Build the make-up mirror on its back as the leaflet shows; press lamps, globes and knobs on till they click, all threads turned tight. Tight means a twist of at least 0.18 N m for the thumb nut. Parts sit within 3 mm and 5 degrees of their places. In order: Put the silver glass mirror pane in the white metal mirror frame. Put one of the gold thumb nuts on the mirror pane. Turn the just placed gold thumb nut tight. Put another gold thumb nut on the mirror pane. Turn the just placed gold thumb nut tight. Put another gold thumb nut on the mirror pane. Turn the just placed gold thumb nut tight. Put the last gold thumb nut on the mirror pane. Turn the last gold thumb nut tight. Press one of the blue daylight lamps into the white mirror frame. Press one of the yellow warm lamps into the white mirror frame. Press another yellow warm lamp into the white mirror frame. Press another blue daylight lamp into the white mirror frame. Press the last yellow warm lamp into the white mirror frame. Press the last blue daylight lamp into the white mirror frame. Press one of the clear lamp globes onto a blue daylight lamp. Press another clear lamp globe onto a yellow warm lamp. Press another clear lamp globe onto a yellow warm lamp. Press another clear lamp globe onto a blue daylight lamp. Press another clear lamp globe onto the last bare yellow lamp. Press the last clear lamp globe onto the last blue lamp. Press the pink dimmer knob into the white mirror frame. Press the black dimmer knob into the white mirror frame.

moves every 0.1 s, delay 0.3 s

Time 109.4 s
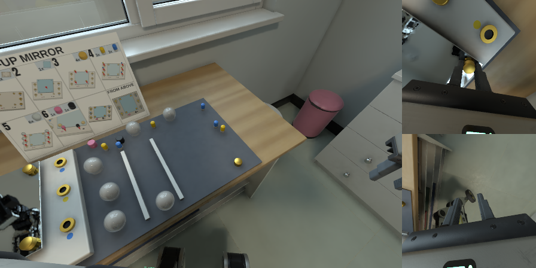C552 R602592288500600500589500455036e631530222 L344614284499600500434500575024e373536223 E505552

L501499501500559499500
L501499501500558499500
L501499501500559500500e500500500
L501499501500555500500
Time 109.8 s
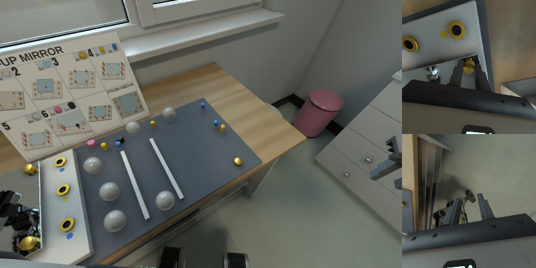C552 R602592288500600500589500455036e631530222 L344615284500600500505500600024e373536223 E505552

L501499501500535500500
hold
hold
hold
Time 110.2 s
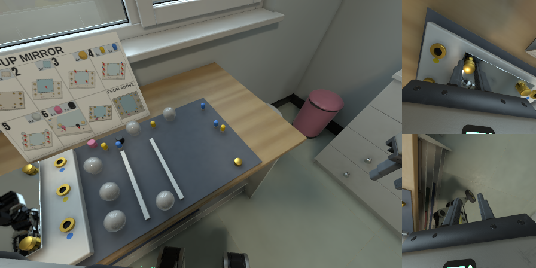C552 R602592288500600500589500455036e631530222 L344615284500600500577500563024e373535223 E505552

L501499500500500500510
hold
hold
hold
L499501500500486500500
